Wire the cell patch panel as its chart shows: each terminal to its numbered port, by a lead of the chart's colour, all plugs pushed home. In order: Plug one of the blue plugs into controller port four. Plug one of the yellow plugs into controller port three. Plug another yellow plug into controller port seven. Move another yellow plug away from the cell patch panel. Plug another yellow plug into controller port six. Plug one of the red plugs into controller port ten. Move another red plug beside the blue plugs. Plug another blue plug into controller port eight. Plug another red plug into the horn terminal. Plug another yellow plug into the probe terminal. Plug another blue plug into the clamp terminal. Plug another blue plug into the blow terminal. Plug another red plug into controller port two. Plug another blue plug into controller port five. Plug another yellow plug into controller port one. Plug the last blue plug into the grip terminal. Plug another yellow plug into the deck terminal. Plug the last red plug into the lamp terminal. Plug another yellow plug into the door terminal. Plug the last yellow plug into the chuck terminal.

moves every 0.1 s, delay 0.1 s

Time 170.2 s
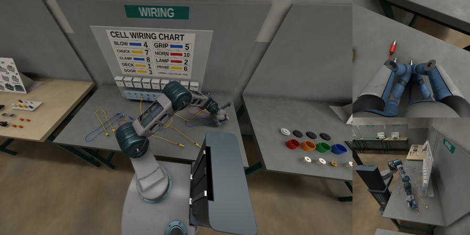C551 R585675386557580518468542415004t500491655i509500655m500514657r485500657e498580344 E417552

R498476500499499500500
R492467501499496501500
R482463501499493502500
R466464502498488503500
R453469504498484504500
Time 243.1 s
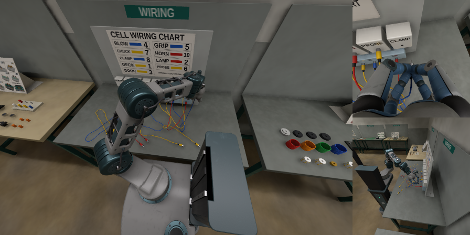C551 R529629404515580558553543427006t500490654i507500653m500515656r485500655e468560319 E417552

R497507517503493499500
R499505510
hold
hold
hold
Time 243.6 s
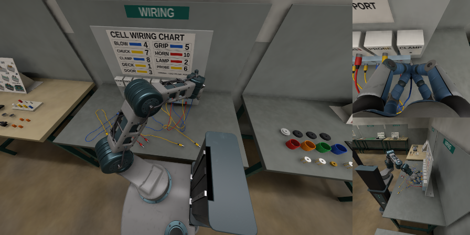C551 R527631409511578562561544434006t500490654i507500653m500515656r485500655e471562322 E417552

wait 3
R500500501
R501500506500499500500
R502500511
R502500511500499501500
R501500509
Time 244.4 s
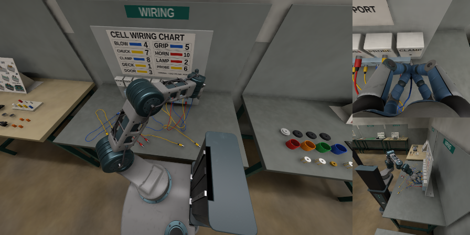C551 R528631412510578562561544434006t500490654i507500653m500515656r485500655e473563324 E417552

R501500506
R500499506
R501498505
R501496505
R501496506
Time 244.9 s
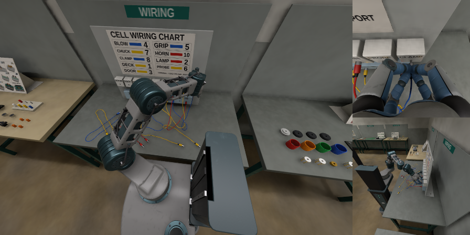C551 R528631415509578562561545435006t500490654i507500653m500515656r485500655e474564326 E417552

R500497508
R500498509
R500498509
R500498509
hold
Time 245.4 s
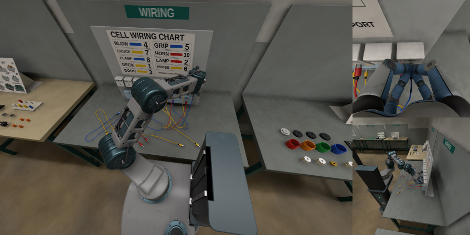C551 R529630417509578561561544434006t500490654i507500653m500515656r485500655e475565328 E417552

hold
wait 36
R500499502501500500500
R500499500500500500500i477500483m500471480
R500500499t500510494i484500489m500478486r522500486
Rt500499500i500500499m500493496r507500496
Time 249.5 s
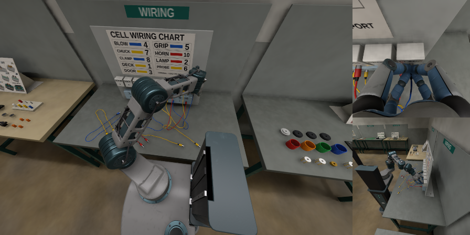C551 R529630417509579561561544434006t500490654i507500653m500515656r485500655e475565328 E417552

Rt500491503i512500504m500504501r496500501
Rt500491503i513500504m500506502r494500502
Rm500507502r494500502
R499499499t500493502i508500502m500509502r492500502
R499494495m500506501r493500502
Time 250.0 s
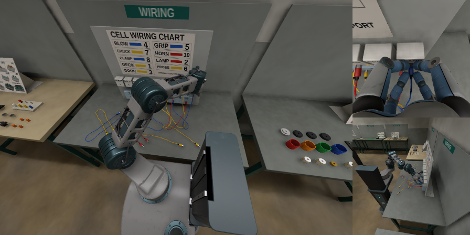C551 R529630417509579561561544434020t500481657i519500657m500521657r479500657e475565328 E417552

R498488490t500492501i504500500m500503500r496500500
R498487485t500495501r499500500e496496489
R497489479t500499500
R496488467t500502500r501500500
R495485458t500507499i495500500m500495500r506500500e486480474
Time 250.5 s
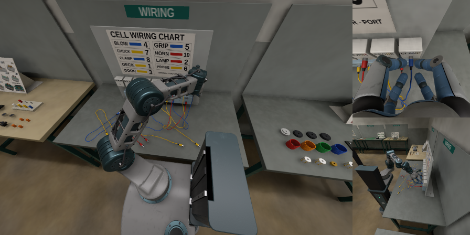C551 R527625409509578561561544434032t500474658i524500657m500525658r475500658e472562323 E417552

R495485458i493500501e485478478
R496489467t500506500i495500500m500495500r506500500e488482486
R497495482t500505500i495500500m500494500r506500500e493490494
R499498494499499501500t500505500i496500500m500494500r505500500
Rt500503499i494500498m500495498r506500498
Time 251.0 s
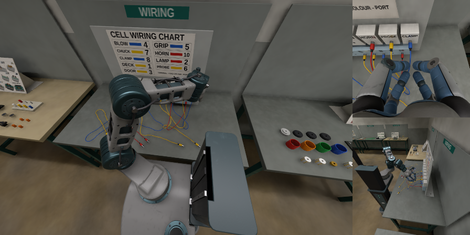C551 R525619393509578562561545434016t500483658i517500658m500518658r483500658e465553313 E417552

Rt500510495i484500492m500485492r516500492
Rt500501500i499500500m500499500r501500500
Ri503500502r497500502 B502500500
R500500500i504500502 B509500500
B519500500
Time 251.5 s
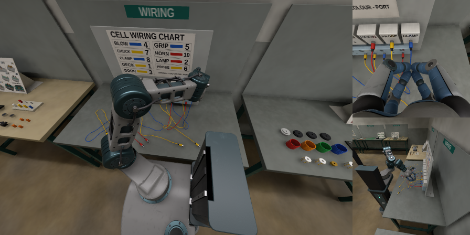C551 R525619393508579561561545434009t500486657i513500657m500514657r487500657e466553314 E417552

Rr499500500 B529500501
B538500502
B546500502
B553500502
B559500501
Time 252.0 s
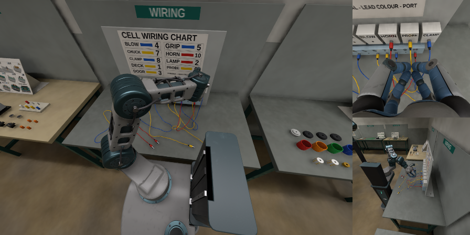C551 R525619393508579561561545434009t500486657i514500657m500514657r486500657e469553313 E417552

B563500501
B566500501
B568500500
B568500500
B566500500
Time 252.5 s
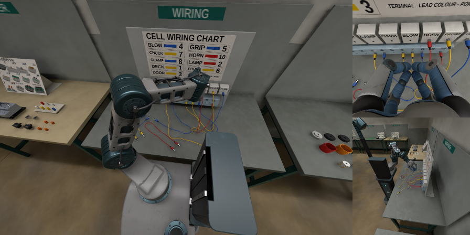C551 R525619393508579561561545434009t500486657i514500657m500514657r486500657e470553313 E417552

B562500500
B557500500
B551500500
B544500500
B535500500
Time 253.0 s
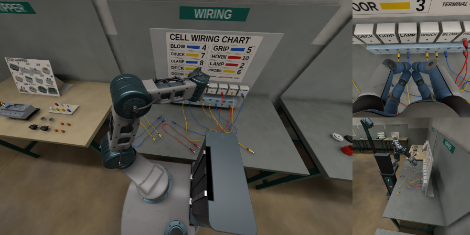C551 R526619393509579561561544434009t500486657i514500657m500514657r486500657e469553313 E417552

B526500500
B516500500
B507500500
hold
hold
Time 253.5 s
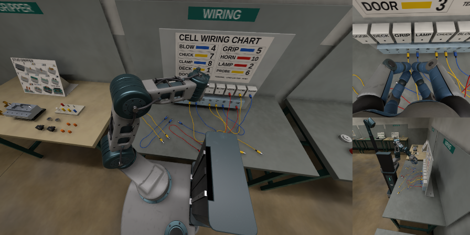C551 R526619393509579561561544434009t500486657i514500657m500514657r486500657e466553314 E417552

hold
hold
R499504496497495498500 B500500500
R498510492494489497500
R497517487491482496500
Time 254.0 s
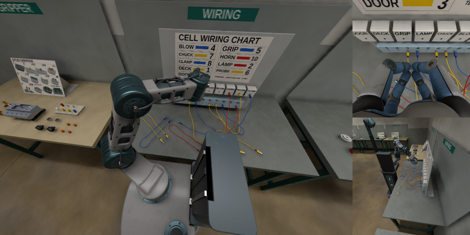C551 R525620392507580559565542436009t500486657i514500657m500514657r486500657e466553314 E417552

R497524484489477495500
R496530480489473495500
R495533479489471495500e517507509
R495537478490470497500
R494540479491470498500
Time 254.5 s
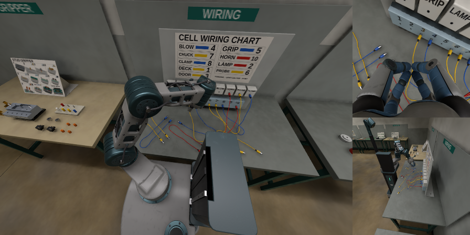C551 R523635382491590543590525465009t500486657i515500657m500514657r486500657e473557317 E417552

R495544479492471499500
R495546480493473500500
R496545485495478501500
R497541490497483501500
R498532494498490500500
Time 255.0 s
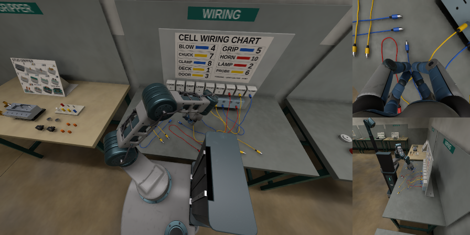C551 R520658372475594525597524507009t500486657i515500657m500514657r486500657e483566321 E417552

R500522497499495500500
R500511499
hold
hold
hold
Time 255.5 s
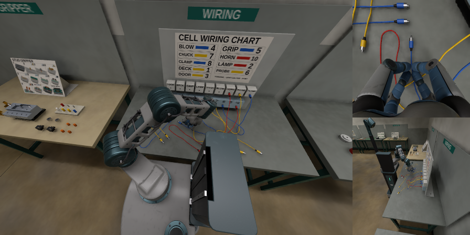C551 R519666371473594522596524514009t500486657i515500657m500514657r486500657e487571323 E417552

R500500500
R496499503501500502500
R490497508504500505500
R482499514507500509500
R475503520509500512500
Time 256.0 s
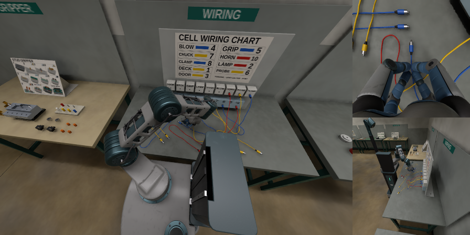C551 R516665374469592525595528515009t500486657i515500657m500514657r486500657e487571323 E417552

R474511521510500513500t500492500i508500500m500508500r492500500e516515505
R478518518509500512500
R486521511507500508500t500492500i508500500m500508500r492500500
R494518505m500505500
R498514501501500501500t500502500i498500500m500499500r502500500
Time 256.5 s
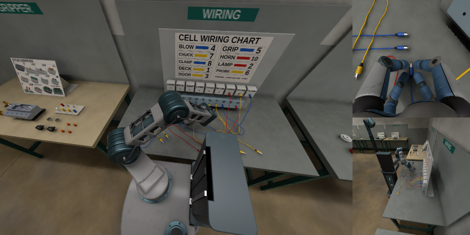C551 R506672382453581537588542520026t500477657i523500657m500522657r478500657e494578326 E417552

R500510499m500497500r503500500
R501507500
R500503500
hold
hold
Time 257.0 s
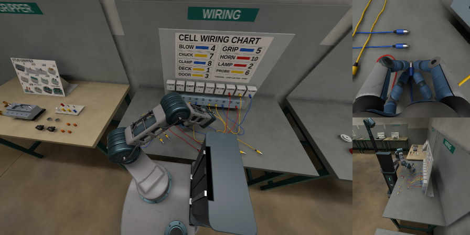C551 R505676382453580537588542520021t500480657i520500657m500520657r480500657e496580327 E417552

Rt500504500i495500500
R500501500m500501500
Rt500505500i495500500
Rt500500499i499500500m500499500r501500500
Rt500505497i491500495m500490496r510500496
Rt500512493i480500488m500479489r521500489
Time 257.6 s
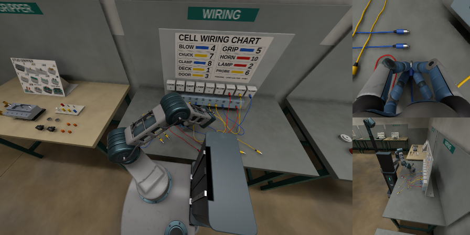C551 R505676382453580537588542520017t500485657i515500658m500520657r480500657e496580327 E417552

Rt500519489i471500480m500469480r531500480
Rt500516489i475500481m500468478r532500478
R500500500t500516490i476500482m500469479r531500479
hold
hold
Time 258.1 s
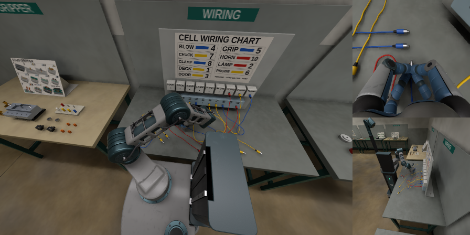C551 R506676382453580537588542520006t500490653i507500653m500515655r486500655e496580327 E417552

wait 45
R500497500
R500491500
R500483500
R501476500
R505468501499503499500
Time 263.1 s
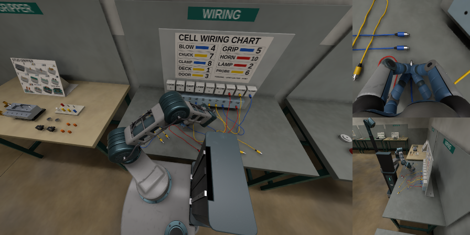C551 R506671382453580537588542520006t500490654i507500653m500515655r486500655e495578326 E417552

R511463501498507499500
R522460502498512498500
R532459503498515498500
R538462504498518498500
R541466506498519498500
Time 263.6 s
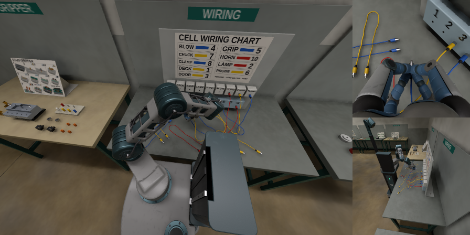C551 R516652383464583542592540502006t500490654i507500653m500515655r486500655e492568324 E417552

R543469507499520499500e508493500
R544472508500520499500e509497500
R545475508501521499500
R545477510502521499500
R546479512503521499500
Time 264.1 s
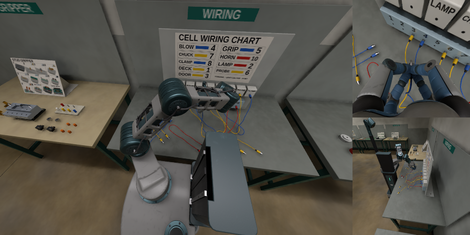C551 R540636387482584551587538468006t500490654i507500653m500515655r486500655e496563324 E417552

R546482514504521500500
R546486518505521500500
R545490521506520500500
R537496524505517500500
R528502525504513500500
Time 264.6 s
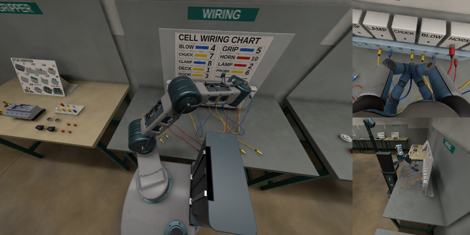C551 R564629396502580560570542441006t500490654i507500653m500515655r486500655e504564327 E417552

R517506523503508500500
R509507517502504500500
R503505509
R500501503501501499500
hold
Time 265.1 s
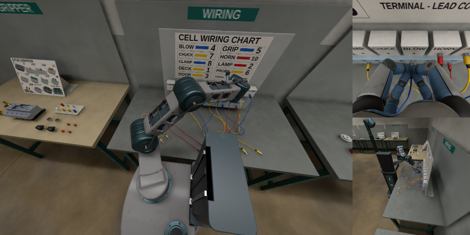C551 R571631405508578562563544436006t500490654i507500653m500515655r486500655e508567332 E417552

hold
hold
hold
R500500500
R501500501
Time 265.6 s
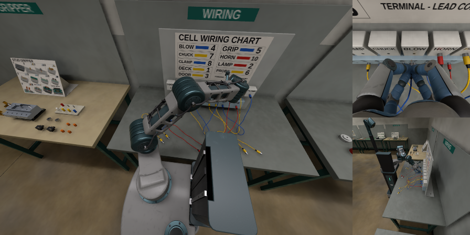C551 R571631405509578562563544436006t500490654i507500653m500515655r486500655e508567332 E417552

R505500504500499500500
R508500507
R507500508
R502500507
R500499506
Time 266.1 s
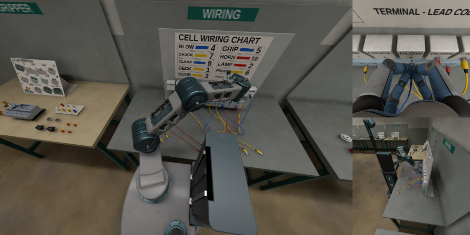C551 R573631408508578562563544436006t500490654i507500653m500515655r486500655e511568333 E417552

R500499506501500500500
R501498506
R501496505
R501496506
R501497508
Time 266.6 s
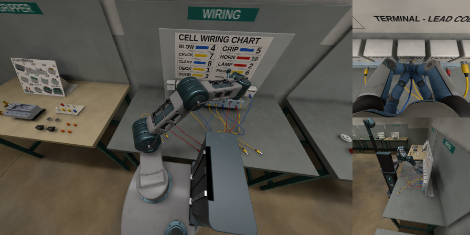C551 R574630410508578562563544436006t500490654i507500653m500515655r485500655e512569335 E417552

R500498510
R500498510
hold
hold
hold
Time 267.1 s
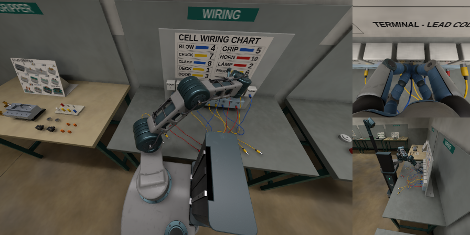C551 R574630412508578562563544436006t500490654i507500653m500515655r485500655e513569336 E417552

hold
hold
hold
hold
hold
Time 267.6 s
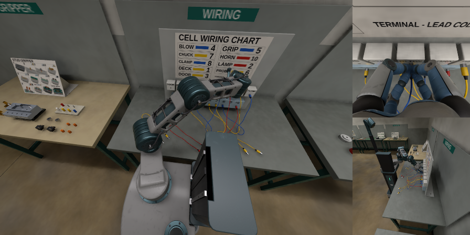C551 R574630412508578562563544436006t500490654i507500653m500515655r485500655e513569336 E417552

hold
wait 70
R500500502
R500500500500500500500t500515491i477500483m500471481r529500480
R500500499t500509494i485500489m500478487r522500486
Rt500499500i501500499m500493497r507500496
